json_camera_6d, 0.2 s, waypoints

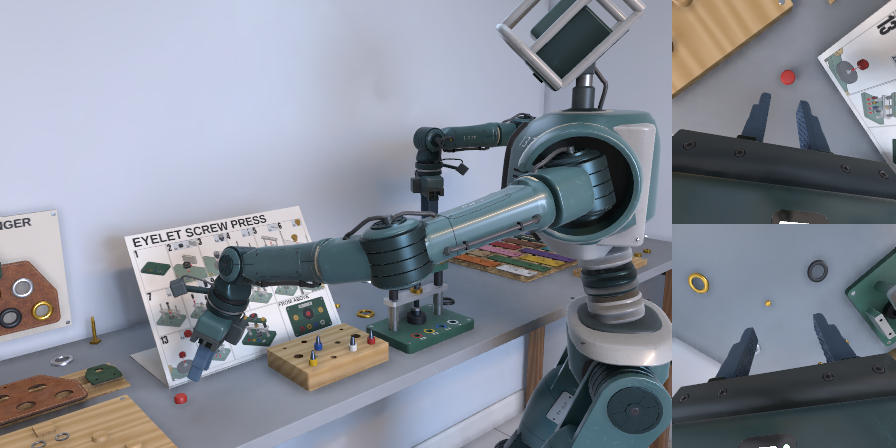R 240 -8 1567, 4 97 22, 11 22 -97, 67. L -236 250 1058, -39 87 28, 17 -23 96, 32. Base. Camera 540, -3 -97 -22
{"right": {"position": [0.240, -0.008, 1.567], "rotation": [0.994, -0.062, 0.094, 0.106, 0.217, -0.970], "gripper": 0.067}, "left": {"position": [-0.236, 0.250, 1.058], "rotation": [-0.903, -0.425, 0.056, 0.170, -0.235, 0.957], "gripper": 0.032}, "base": [0.000, 0.000, 0.000]}

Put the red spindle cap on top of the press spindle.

{"right": {"position": [0.240, -0.009, 1.567], "rotation": [0.994, -0.062, 0.093, 0.105, 0.219, -0.970], "gripper": 0.067}, "left": {"position": [-0.265, 0.264, 1.070], "rotation": [-0.888, -0.459, 0.011, 0.133, -0.233, 0.963], "gripper": 0.032}, "base": [0.000, 0.000, 0.000]}
